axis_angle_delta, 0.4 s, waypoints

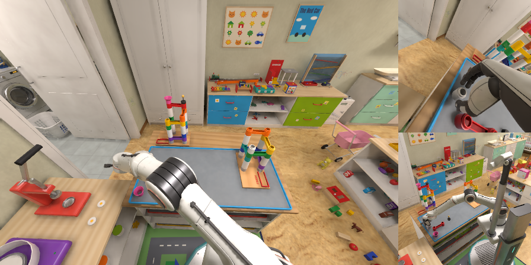R 385 697 839, 0 -1 -100, 96 29 0, 50, tips 21 31 176, 33 102 178, 9 102 178, -14 57 94, -31 56 85. Base. Camera 19 187 1633, 70 24 -68, 32 -95 0

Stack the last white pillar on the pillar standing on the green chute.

position: 0.0 0.0 -1.6; rotation: 0.96 -0.28 -0.04 0.2; gripper: 3.0; thumb: 0.0 0.8 0.0; index: 0.0 -1.1 0.0; middle: 0.0 -1.1 0.0; ring: 0.0 0.0 0.0; little: 0.0 -0.1 -0.1
base: 0.0 0.0 0.0
